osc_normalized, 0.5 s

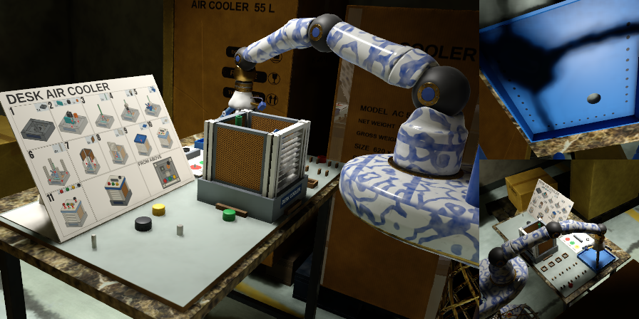R 665 -199 60, 2 1 -100, 70 71 2, 142, tips 0 -107 129, 95 54 129, -95 55 129. Base. Camera -36 998 437, 48 -82 -32, -85 -52 6

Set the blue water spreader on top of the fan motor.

[0.005, 0.006, -0.021, 0.000, 0.000, 0.014, -1.00, 0.000, 0.065, 0.052, -0.079, -0.039, 0.055, 0.076, -0.043, 0.055, 0.000, 0.000, 0.000]
